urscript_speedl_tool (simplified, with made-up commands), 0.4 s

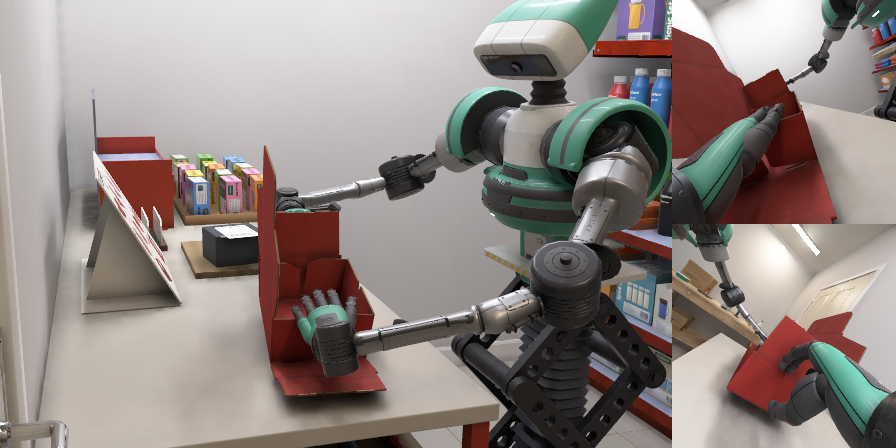R -54 392 1476, 12 70 -70, 12 -71 -69, 49, tips 15 15 124, 23 78 125, 7 79 125, -10 40 66, -22 39 60. L 10 479 1204, 8 77 64, 25 60 -76, 29, tips 55 -104 74, 27 -143 97, 4 -153 102, -18 -145 98, -40 -123 84. Base. Camera 1379, 0 22 98, 100 -1 0

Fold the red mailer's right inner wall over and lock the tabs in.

right: speedl(in_tool([-0.001, 0.012, 0.058, -0.08, 0.00, 0.00]), a=5)
right: rq_move(125)
right: set_thumb([0.000, 0.000, 0.000])
right: set_index([0.000, 0.000, 0.000])
right: set_middle([0.000, 0.000, 0.000])
right: set_ring([0.000, 0.000, 0.000])
right: set_little([0.000, 0.000, 0.000])
left: speedl(in_tool([0.000, 0.000, 0.000, 0.00, 0.00, 0.00]), a=5)
left: rq_move(173)
left: set_thumb([0.002, 0.000, 0.000])
left: set_index([0.000, 0.000, 0.000])
left: set_middle([0.000, 0.000, 0.000])
left: set_ring([0.000, 0.000, 0.000])
left: set_little([0.000, 0.000, 0.000])
set_base([0.000, 0.000, -0.002])
